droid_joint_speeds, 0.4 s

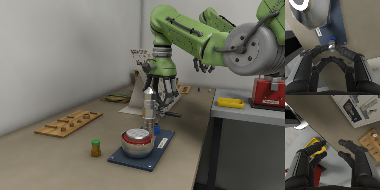R joints 35 -18 72 63 108 161 99, 404 -425 170, 0 0 -100, 90 -43 0, 31, tips 18 -23 146, 18 24 147, -18 24 147, -18 -24 147. L joints -22 -44 68 86 125 141 -36, 347 90 100, 0 -1 -100, 100 -6 0, 13, tips 19 13 145, 18 -16 145, -18 -4 146, -18 4 146. Torso joints 807. Base. Camera -9 682 287, 57 -79 -22, -81 -59 3

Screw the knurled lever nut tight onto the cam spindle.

[0.00, 0.01, -0.01, 0.00, 0.00, 0.00, 0.00, 0.75, 0.000, 0.000, 0.000, 0.000, 0.000, 0.000, 0.000, 0.000, 0.000, 0.000, 0.000, 0.000, 0.00, 0.01, 0.00, -0.01, 0.00, 0.00, 0.00, 0.62, 0.011, 0.169, 0.075, -0.003, -0.175, 0.134, 0.000, 0.000, 0.000, 0.000, 0.000, 0.000, 0.000, 0.000, 0.000, 0.000]
